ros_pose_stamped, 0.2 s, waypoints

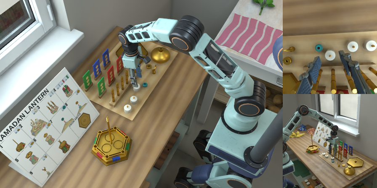R 541 -35 96, -14 -2 -99, -22 98 1, 54. Base. Camera 70 757 1242, 29 -51 -81, -87 -50 1
pose: {position: {x: 0.5409, y: -0.0345, z: 0.0963}, orientation: {x: 0.110, y: -0.992, z: 0.005, w: 0.069}}
gripper: {position: 0.0537}
base: {forward: 0.0000, left: 0.0000, turn_left: 0.000}

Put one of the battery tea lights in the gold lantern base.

pose: {position: {x: 0.5400, y: -0.0350, z: 0.0893}, orientation: {x: 0.157, y: -0.985, z: 0.012, w: 0.067}}
base: {forward: -0.0001, left: 0.0000, turn_left: 0.000}
